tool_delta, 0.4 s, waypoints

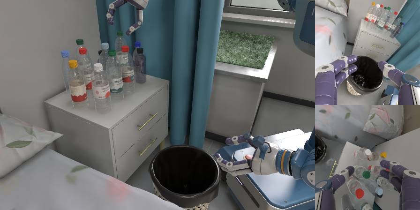R -135 226 906, -52 82 -26, -86 -49 17, 55, tips 0 -37 145, 12 35 146, -12 35 146. L 196 474 517, -68 37 64, 54 -34 77, 45, tips 0 32 145, 12 -30 146, -12 -30 146. Camera 1045, 0 53 85, 100 0 0

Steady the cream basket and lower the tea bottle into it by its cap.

R510564523474506553501t500500501i500501500m500501500 L457491546516486481505t500502501i500497500m500497500
